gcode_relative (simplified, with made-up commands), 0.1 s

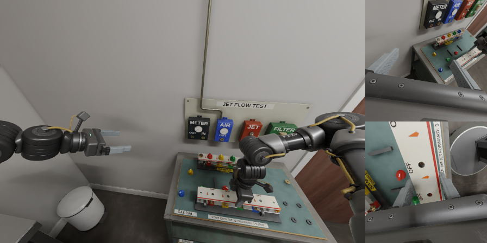R 378 -291 126, 0 0 -100, -96 27 0, 53. L 535 181 387, 48 -73 -49, -83 -56 1, 110. Base. Camera 139 -12 719, 83 -11 -55, -14 -99 0

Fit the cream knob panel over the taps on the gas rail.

T1 G91 G1 X-0.7 Y0.5 Z-3.6 A0.0 B0.0 C0.0 S43.3
